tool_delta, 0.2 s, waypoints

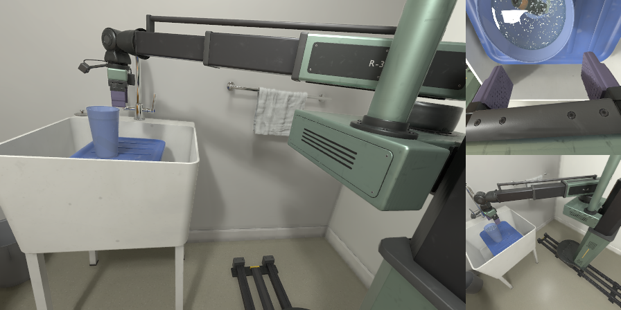R -375 120 738, 0 100 0, -37 0 93, 94. Base. Camera 563, 4 34 94, 99 -13 0

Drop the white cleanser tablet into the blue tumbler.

R459508500 B500500500
